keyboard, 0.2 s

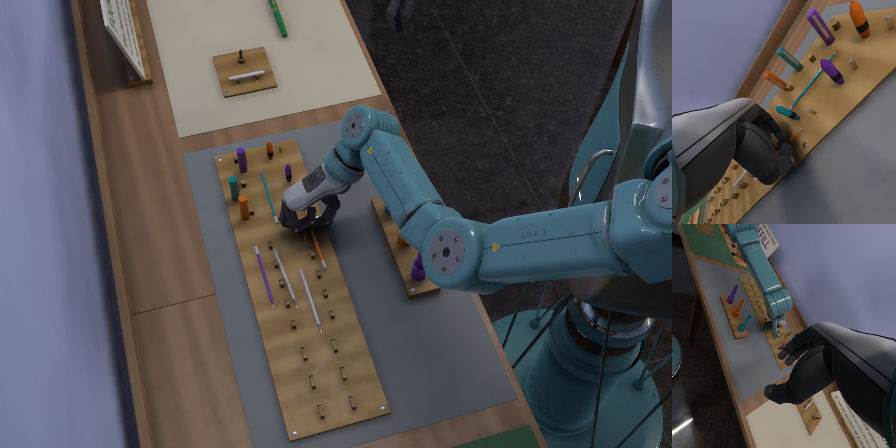R 133 860 1008, -1 100 0, -66 0 -75, 45, tips 15 17 124, 21 77 125, 4 77 125. L -41 1096 752, 5 98 -18, 96 0 27, 0, tips 18 -38 106, 19 -54 107, 6 -43 66. Base. Camera 1097, 0 82 57, 100 0 0

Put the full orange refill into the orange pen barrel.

L> d1 r22 i1 e1 thumb -1 1 1 index 0 -2 1 middle 0 -1 0
